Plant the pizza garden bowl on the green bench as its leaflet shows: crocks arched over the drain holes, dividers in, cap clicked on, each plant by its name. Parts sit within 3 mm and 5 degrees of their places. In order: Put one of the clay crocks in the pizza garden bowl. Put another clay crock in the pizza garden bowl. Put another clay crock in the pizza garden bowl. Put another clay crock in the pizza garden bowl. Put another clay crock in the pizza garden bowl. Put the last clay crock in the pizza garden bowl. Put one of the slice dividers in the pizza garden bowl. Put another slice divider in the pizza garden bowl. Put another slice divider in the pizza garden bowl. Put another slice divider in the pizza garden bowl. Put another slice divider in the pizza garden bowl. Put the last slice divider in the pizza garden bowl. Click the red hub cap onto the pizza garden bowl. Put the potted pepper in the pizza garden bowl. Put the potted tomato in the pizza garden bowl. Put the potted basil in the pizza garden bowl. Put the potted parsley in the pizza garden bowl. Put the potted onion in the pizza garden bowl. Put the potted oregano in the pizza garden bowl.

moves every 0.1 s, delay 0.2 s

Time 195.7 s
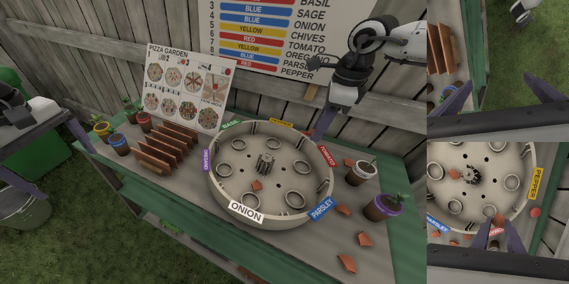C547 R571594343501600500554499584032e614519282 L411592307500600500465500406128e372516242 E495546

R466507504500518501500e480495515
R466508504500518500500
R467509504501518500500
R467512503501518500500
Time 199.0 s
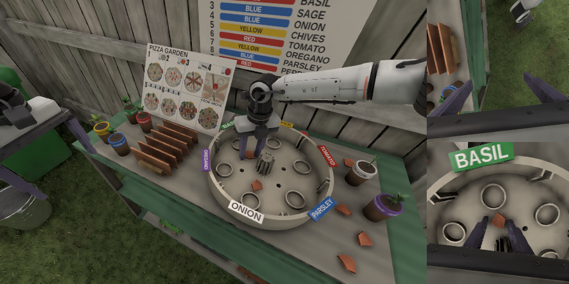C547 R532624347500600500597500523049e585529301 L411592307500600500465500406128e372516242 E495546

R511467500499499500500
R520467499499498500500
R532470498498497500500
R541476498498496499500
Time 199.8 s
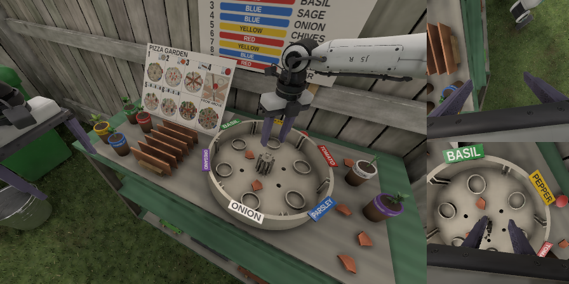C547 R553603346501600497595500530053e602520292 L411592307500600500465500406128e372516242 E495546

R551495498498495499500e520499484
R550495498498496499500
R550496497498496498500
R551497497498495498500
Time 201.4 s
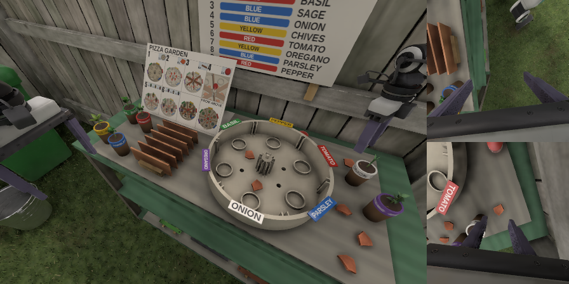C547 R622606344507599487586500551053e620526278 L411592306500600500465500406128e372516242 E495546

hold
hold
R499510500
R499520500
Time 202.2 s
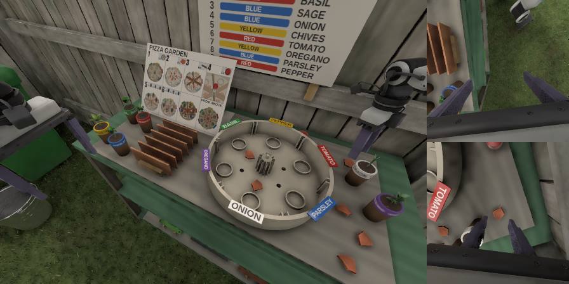C547 R622619344507599488586500552053e619531279 L411592307500600500465500406128e372516242 E495546

R500520500
R500514501
R499507500500500500500
hold
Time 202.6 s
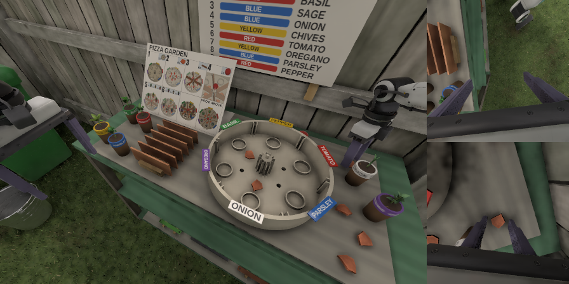C547 R622627343507599488586500552053e618535281 L411592307500600500465500406128e372516242 E495546

R500500500
hold
R500500500500500500460
R500500500500500500460
R500500500500500500460
R500500500500500500460
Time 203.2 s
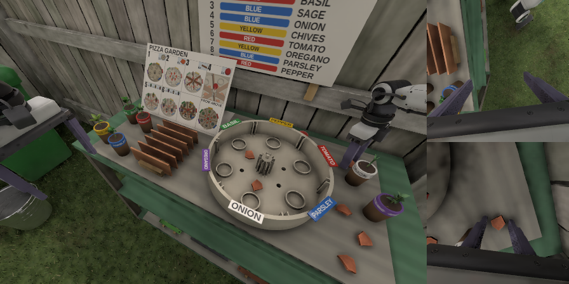C547 R622628344507599488586500552051e618535281 L411592307500600500465500406128e372516242 E495546

hold
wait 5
R500486500
R498472501
R492462501500503500500e501482498
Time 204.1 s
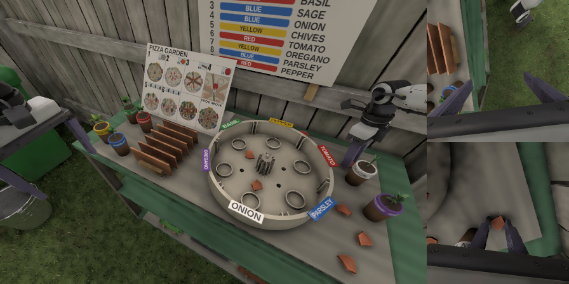C547 R622625343508599488586500552035e618534280 L411592306500600500465500406128e372516242 E495546

R483460501500507500500
R471463502499511500500
R461470503499514500500
R454479504499516500500
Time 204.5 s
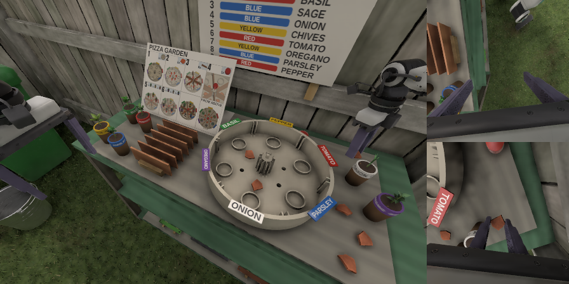C547 R616610344507599489589499546035e619526279 L411592306500600500465500406128e372516242 E495546

R452485505500518500500
R451490505500518500500
R451494505500518501500
R451497504500518501500e482492514
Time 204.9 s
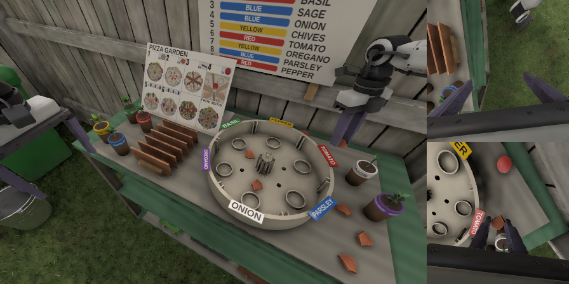C547 R596602346504599487598499522035e613522284 L411591307500600500465500406128e372516242 E495546

R452499505500518500500
R452502505500518500500
R451507505500518501500
R452512505500517501500
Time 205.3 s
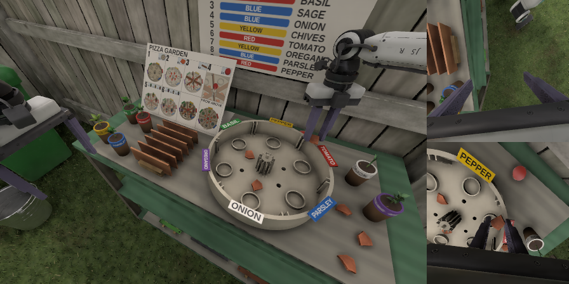C547 R575601347500599486600499494035e604520291 L411592307500600500465500406128e372516242 E495546

R456518504500516500500
R465526503501513500500
R476531503501509501500
R488529502500505501500
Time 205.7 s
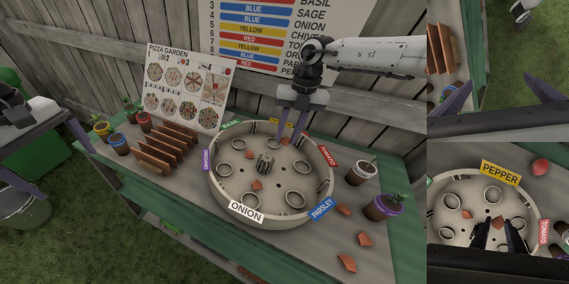C547 R553609349497599486595499468035e595523297 L411592306500600500465500406128e372516242 E495546

R495523501
R499513500
R500504500501500500500
hold
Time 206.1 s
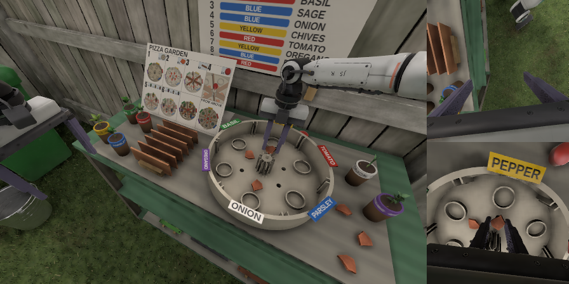C547 R550619349495599486593499464035e592528299 L411592306500600500465500406128e372516242 E495546

hold
R501504500500499500500
R500509500
R500510500500499500500
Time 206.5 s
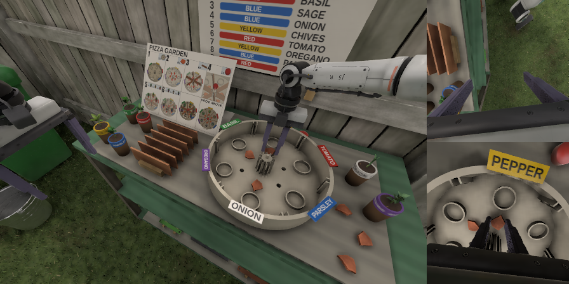C547 R550619349495599487593500464035e592529299 L411592307500600500465500406128e372516242 E495546

R500507500
R500504500
hold
hold
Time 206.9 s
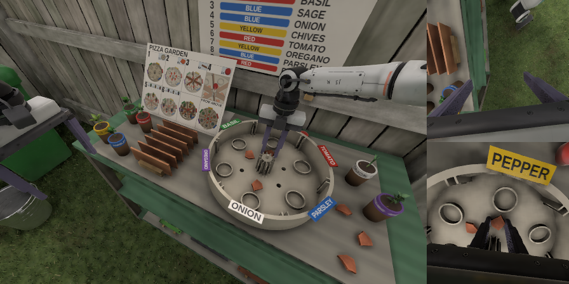C547 R550623349495599487594500465035e592530299 L411592307500600500465500406128e372516242 E495546

hold
R500500500500500500518
hold
hold
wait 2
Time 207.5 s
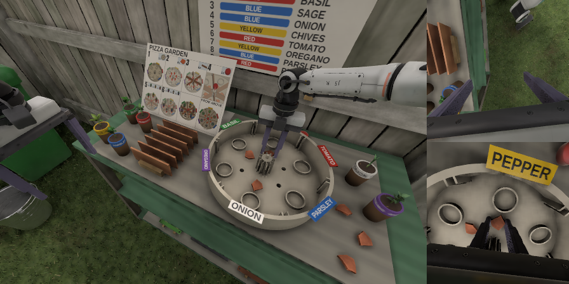C547 R550623349495599487594500465045e592531299 L411592307500600500465500406128e372516242 E495546

hold
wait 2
R500487500
R501473499
R503464493500498500500e508477493
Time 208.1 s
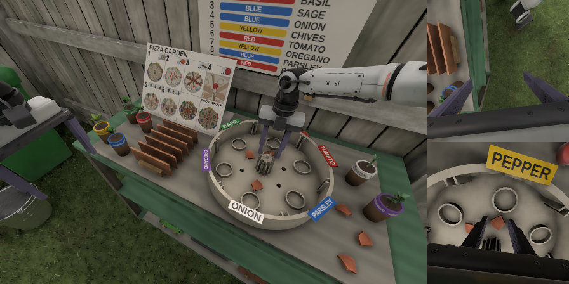C547 R550619349495599487594500465053e592530299 L411592306500600500465500406128e372516242 E495546

R505462484500495500500
R508466473500491500500
R511474463499488500500
R514484456499486500500
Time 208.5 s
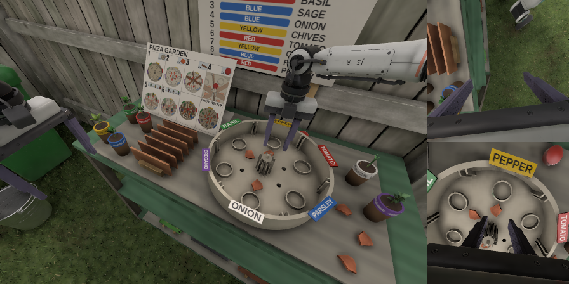C547 R552605343496599487596500472053e599519293 L411592307500600500465500406128e372516242 E495546

R515491453499485500500
R513495455499486500500
R512496460499488500500
R510497468499490500500
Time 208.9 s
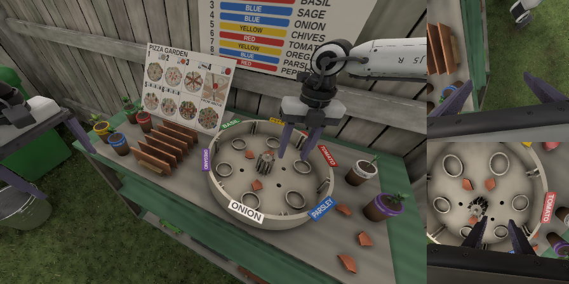C547 R558600323499599487600500493053e613516282 L411592307500600500465500406128e372516242 E495546

R507498477499493500500
R504499488499496500500e504497494
R501500496e499496499
Re498499502
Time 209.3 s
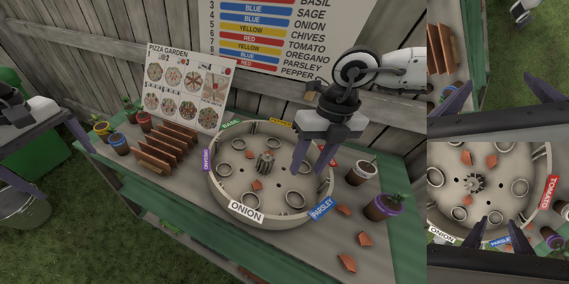C547 R562599313500599487600500504053e619517276 L411592307500600500465500406128e372516242 E495546

hold
hold
B500500499
B500500491
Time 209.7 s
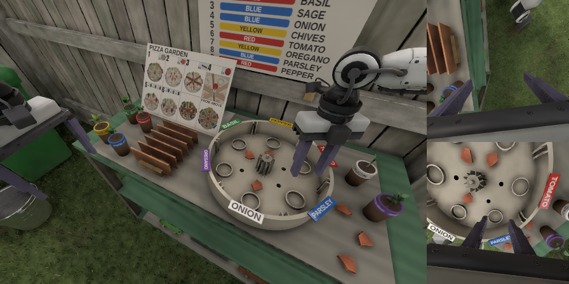C547 R562599313500599486600500504053e619517276 L411592307500600500465500406128e372516242 E495546

B500500477
R501500500 B500500461
R502500500 L502500501 B500500448
B500500439
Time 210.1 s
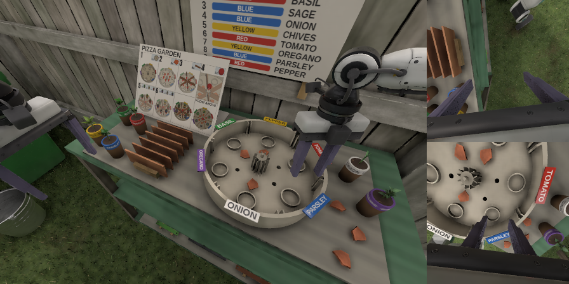C547 R562599313501599486600500504053e617516279 L411592307500600500465500406128e372516240 E495546

R501500499 B500500433
B500500432
B500500435
B500500443
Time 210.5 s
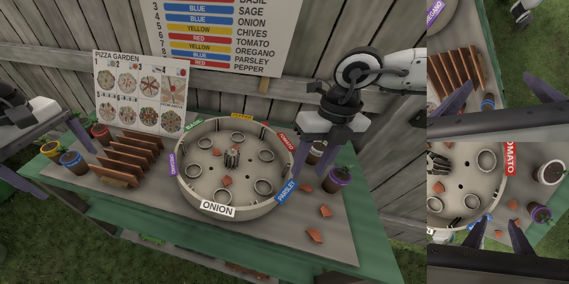C547 R562599313500599486600500504053e617517279 L411592307500600500465500406128e372516239 E495546

B500500453
R499500500 B500500467
B500500483
R498500501 L498500499
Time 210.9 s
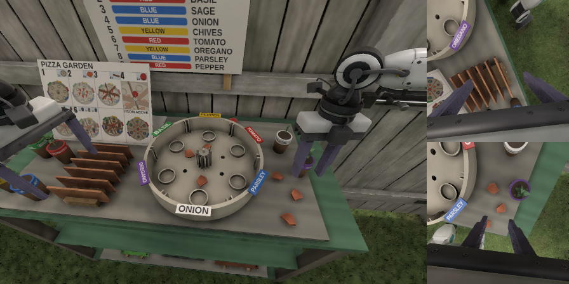C547 R562599313500599486600500504053e619517276 L411592307500600500465500406128e372516243 E495546

hold
hold
hold
R500502500
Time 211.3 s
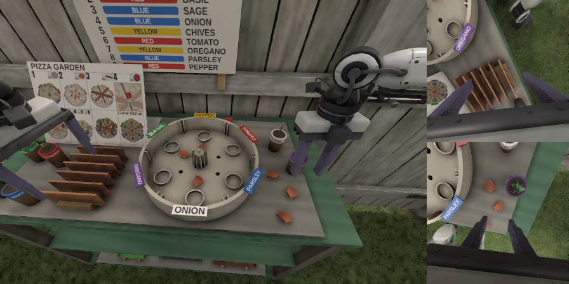C547 R562599313500599486600500504053e619517276 L411592306500600500465500406128e372516242 E495546

R500513500500499500500
R500526500500498500500
R501536499
R501541500500499500500
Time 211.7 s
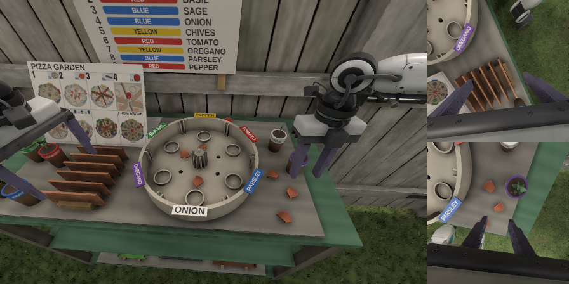C547 R562607313501599486600500506053e618519278 L411592306500600500465500406128e372516242 E495546

R500540500e498520508
R500536500e498520507
R500528500
R500520500
